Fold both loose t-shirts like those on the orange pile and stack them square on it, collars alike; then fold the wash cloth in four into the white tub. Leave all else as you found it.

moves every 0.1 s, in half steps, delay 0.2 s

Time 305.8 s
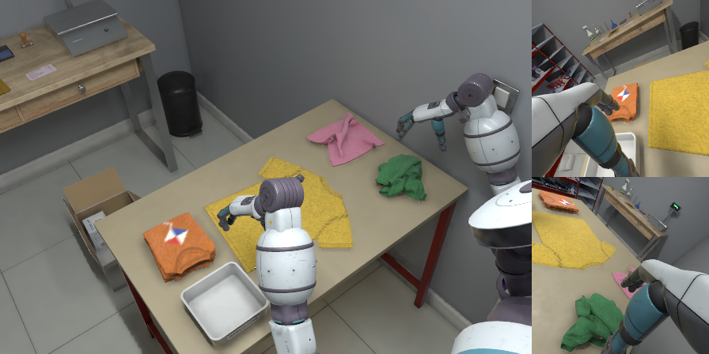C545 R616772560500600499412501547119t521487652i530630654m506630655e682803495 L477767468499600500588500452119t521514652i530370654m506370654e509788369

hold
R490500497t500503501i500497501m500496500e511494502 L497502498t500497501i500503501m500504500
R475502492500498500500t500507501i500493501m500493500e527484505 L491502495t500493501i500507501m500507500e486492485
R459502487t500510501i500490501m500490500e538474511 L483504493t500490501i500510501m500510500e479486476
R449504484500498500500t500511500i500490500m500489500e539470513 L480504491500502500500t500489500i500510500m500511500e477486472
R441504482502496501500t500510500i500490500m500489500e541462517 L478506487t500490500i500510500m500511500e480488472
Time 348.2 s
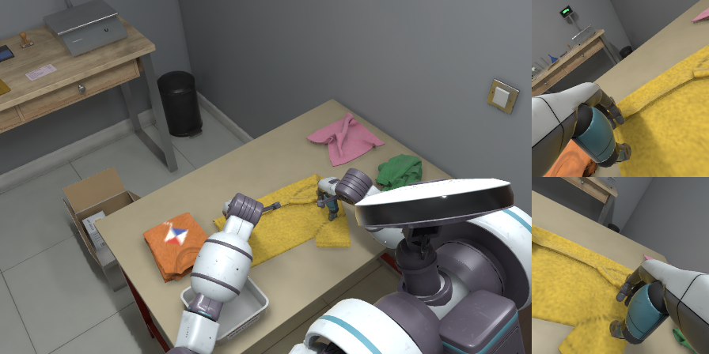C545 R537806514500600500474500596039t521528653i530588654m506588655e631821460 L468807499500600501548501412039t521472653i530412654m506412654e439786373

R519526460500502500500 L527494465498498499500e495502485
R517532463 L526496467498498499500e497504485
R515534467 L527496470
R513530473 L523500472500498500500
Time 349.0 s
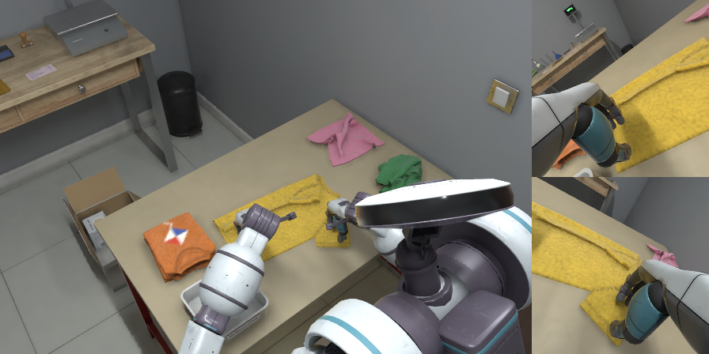C545 R543816502500600500475500597039t521528653i530588654m506588655e641825447 L476805488500600501551501414039t521472653i530412654m506412654e439789367

hold
hold
R501506498502500501500
R503512499
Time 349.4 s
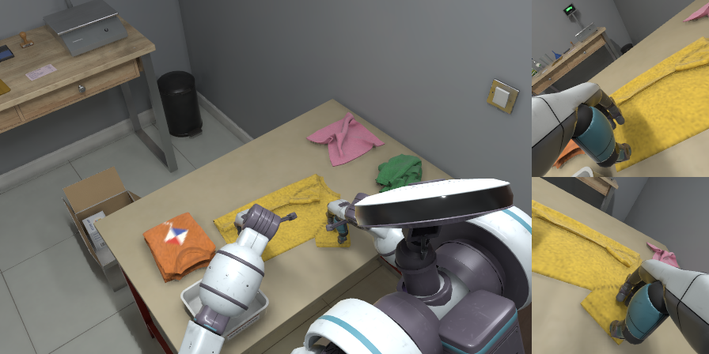C545 R543816502500600500475500597039t521528653i530588654m506588655e641825447 L476806488500600501551500414039t521472653i530412654m506412654e439789367

R505516499503500499500
R505514499504500500500
R504516498
R504514498502500501500
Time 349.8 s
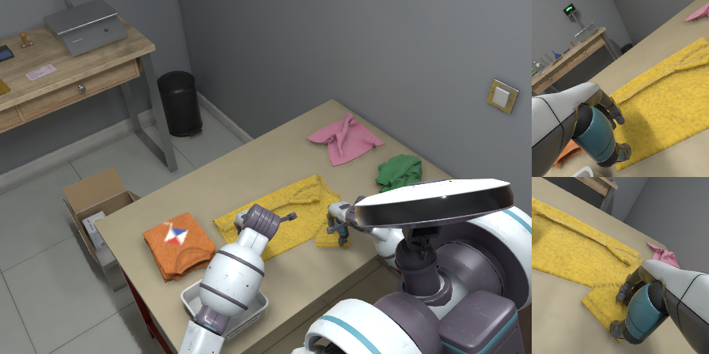C545 R543819502500600502475498597039t521528653i530588654m506588655e644825445 L476806488500600501551500414039t521472653i530412654m506412654e439789367

hold
R501508498t500499501
R500508500t500498501
hold
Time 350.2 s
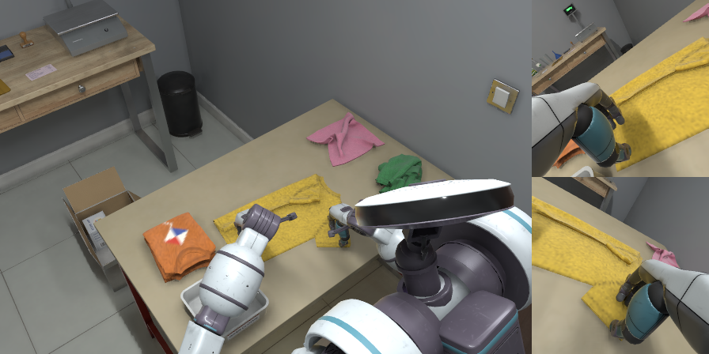C545 R544820502499600502476498597038t521530653i530588654m506588655e645825443 L476806488500600501551500414039t521472653i530412654m506412654e439789367

Rt500500501i500499500m500498500
R500508504t500504500i500495500m500495500
R498508511m500495500
R497508512t500505500i500495500m500494500
R497508512i500495500m500494500
R497508512t500504500i500495500m500495500
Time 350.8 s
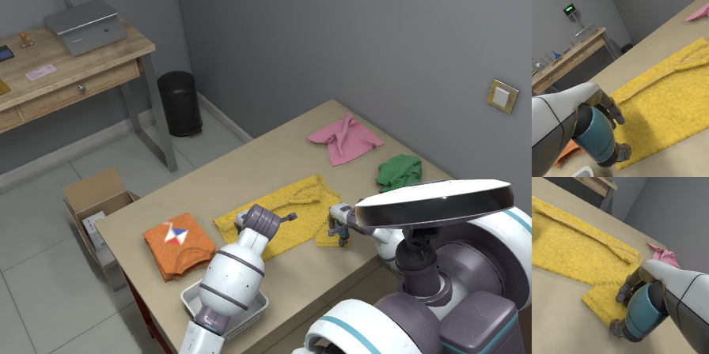C545 R544820503499600502475498597032t521531653i530583654m506583655e644825444 L476806488500600501551500414039t521472653i530412654m506412654e439789367

R497508512t500505500i500495500m500494500
R498508511i500495500m500494500e509496505
R498508511t501505500i500495500m500494500
R497508510t501505500i500495500m500494500
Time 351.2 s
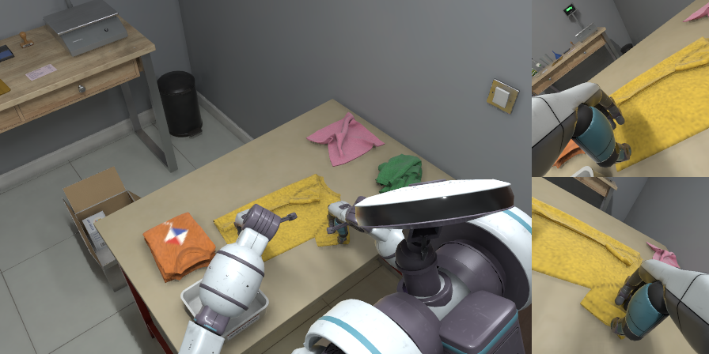C545 R543820505500600502475498597021t521535653i530577655m506576655e644824446 L476806488500600501551500414039t521472653i530412654m506412654e439789367

R498508508t501505500i500495500m500494500
R499508506t501505500i500495500m500494500
Rt500505500i500495500m500494500
Rt500505500i500495500m500494500
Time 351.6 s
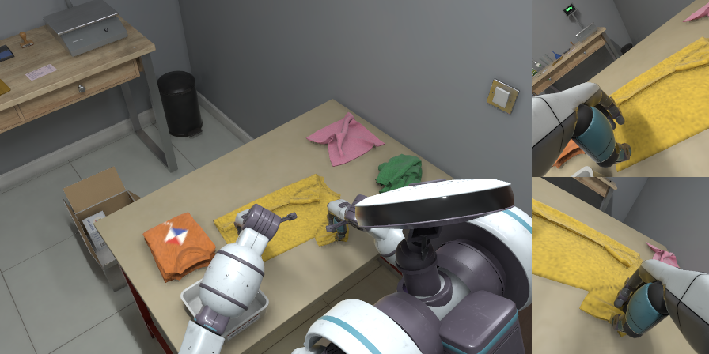C545 R543820506500600502475498597008t521541653i530571655m506568655e644824447 L476806488500600501551500414039t521472653i530412654m506412654e439789367

R499506502t500505500i500495500m500494500
Rt500506500i500494500m500496499
R499508502t500506500i500494499
Rt501503499i500497499m500498499
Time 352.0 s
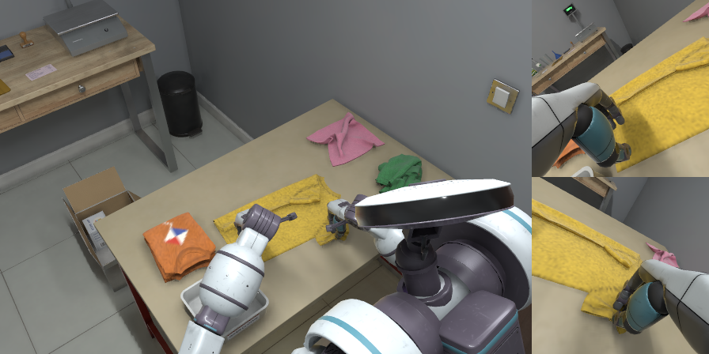C545 R543820507500600502475498597000t521545654i530566655m506562655e644824447 L476806488500600501551500414039t521472653i530412654m506412654e439789367

Rt501507498i500495498m500497499
Rt501511497i500493498m501496499
Rt501512497i500492498
Rm501497498
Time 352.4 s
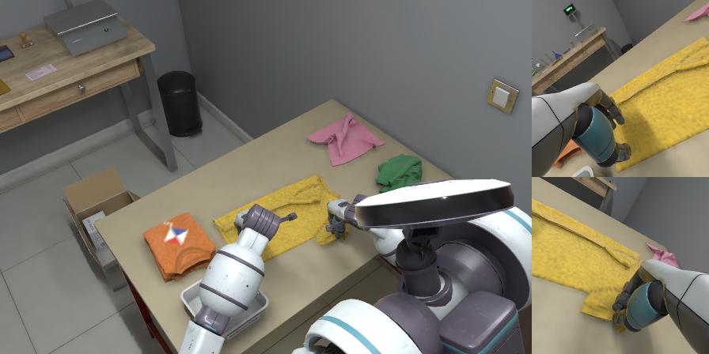C545 R543820507499600502475497597000t521546654i530564655m506561655e644824447 L476806488500600501551500414039t521472653i530412654m506412654e439789367

hold
R499506502t501514496i499491497m500496498
R499496502500496500500t502522492i498486494m500493496
R498486503498494499500t503529488i498481491m500491495
R497476505497494498500m501491495
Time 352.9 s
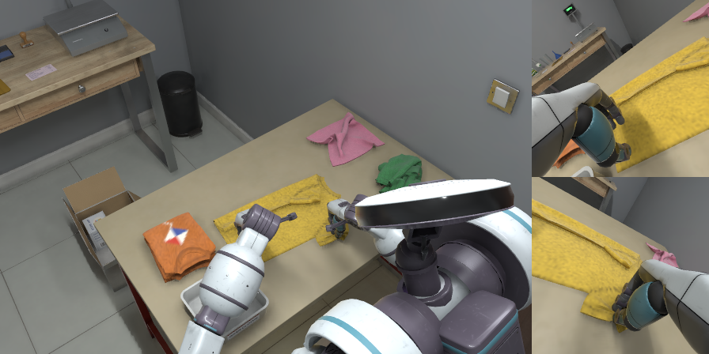C545 R543820507500600502475498597000t521547654i530563655m506561655e644824447 L476806488500600501551500414039t521472653i530412654m506412654e439789367

R496470507495492497500t504529488
R495466509495492497500
R493464512495492497500i498485493
R490464517495490497500
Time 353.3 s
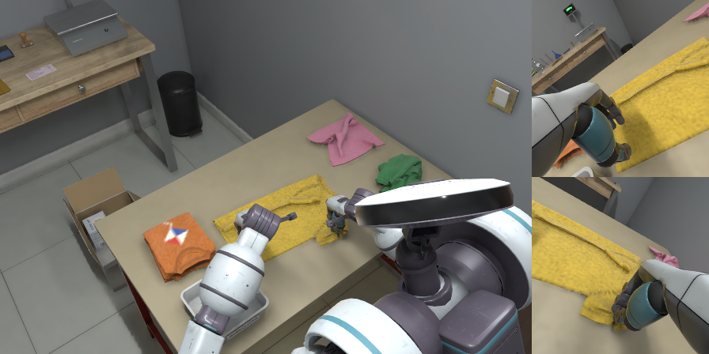C545 R542815508501600500470500595000t521548654i531559653m506560654e640822453 L476806488500600501551500414039t521472653i530412654m506412654e439789367

R488464521495490497500
R486464524493490496500i502483493
R481464528493488496500
R478466533493488496500
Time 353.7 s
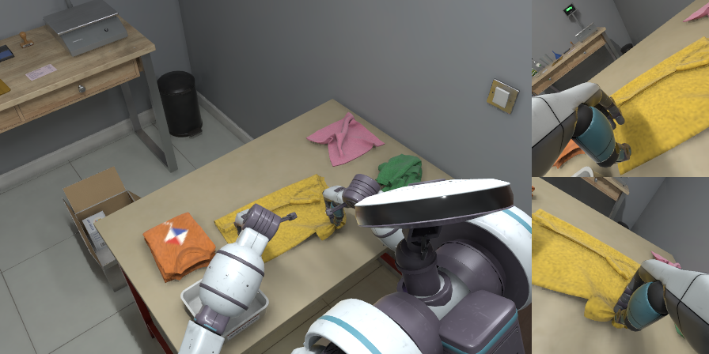C545 R540806512504600496463505593000t517548653i526560654m506561655e634820462 L476806488500600501551500414039t521472653i530412654m506412654e439789367

R479470536493488496500
R477476540493488496500
R473480542493488496500
R472486544493488496500
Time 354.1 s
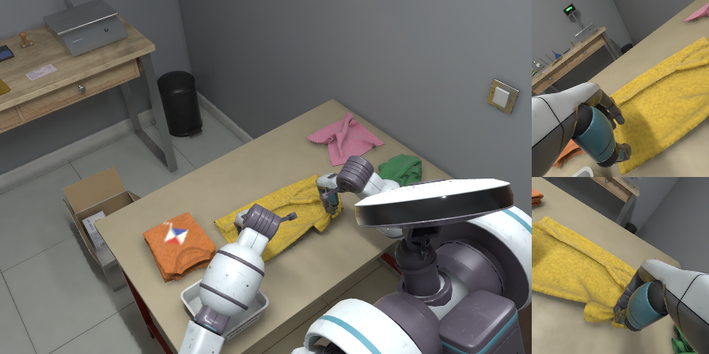C545 R535800519507599491455511589000t518548653i527560654m506561655e626816472 L476806488500600501551500414039t521472653i530412654m506412654e439789367

R473490547493488496500
R473496547495488497500
R472500544495488497500
R482502527
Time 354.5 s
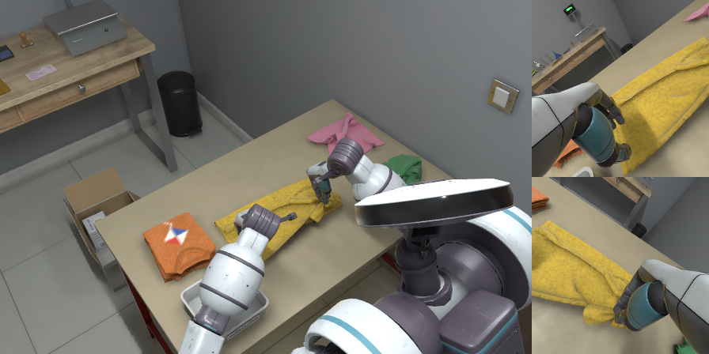C545 R530798527511599487449517584000t518548653i527560654m506561655e619811480 L476806488500600501551500414039t521472653i530412654m506412654e439789367

R494500510
hold
hold
hold
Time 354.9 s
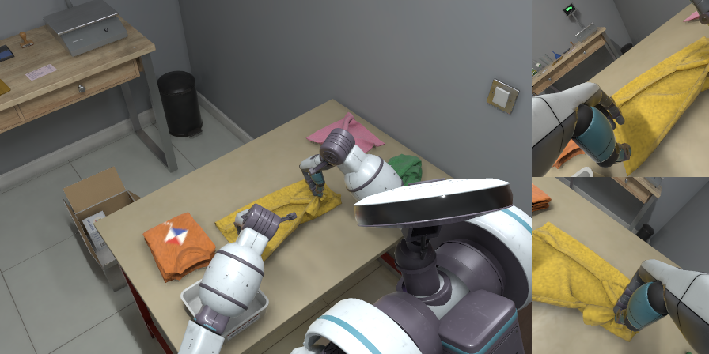C545 R527798532513598486445519582000t518548653i527560654m506561655e617809482 L476806488500600500551500414039t521472653i530412654m506412654e439789367

hold
hold
hold
hold
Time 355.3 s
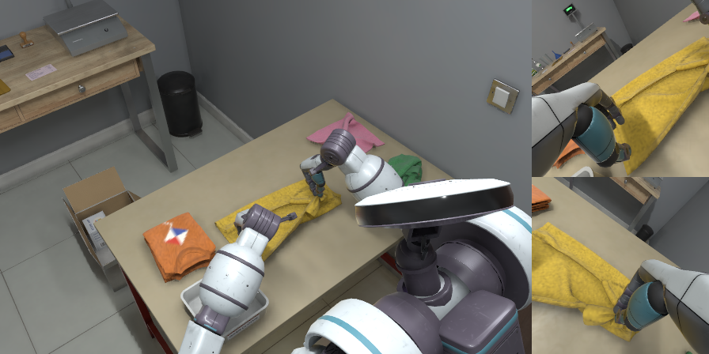C545 R527798532513598486445519582000t518548653i527560654m506561655e617809482 L476806488500600501551500414039t521472653i530412654m506412654e439789367

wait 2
L508506491502502501500
L516512484503504502500
R500500500 L520520477505506503500
L520524477505508503500
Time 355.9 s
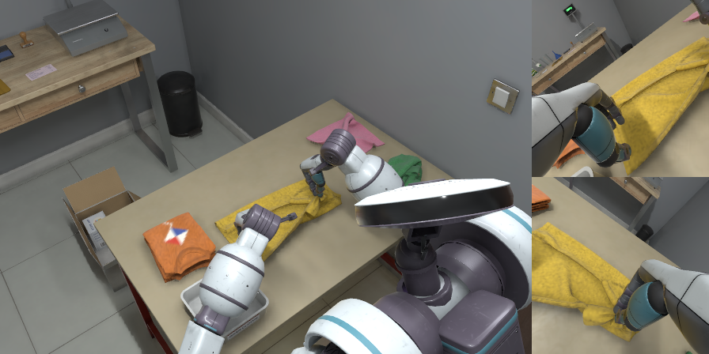C545 R527798532513598486446519582000t518548653i527560654m506561655e617809482 L477806487500600501550501413039t521472653i530412654m506412654e439790365

L517526482507508504500
L510528487507506504500
L507530492505506503500e498504471
L503532495503506502500
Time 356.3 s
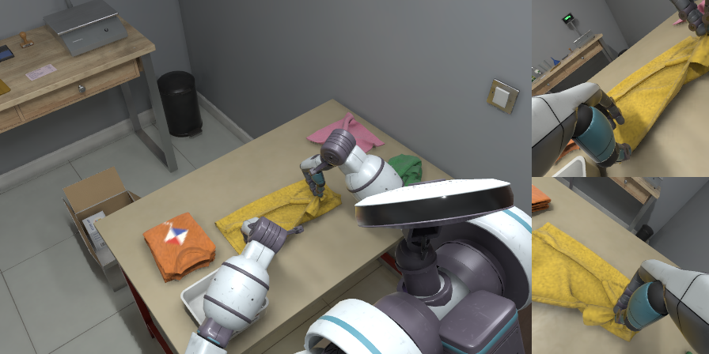C545 R527798532513598486445519582000t518548653i527560654m506561655e617809482 L481811483497600506545506411039t521472653i530412654m506412654e440792358

L501530498503504502500
L498528499
L500516500503502499500
hold
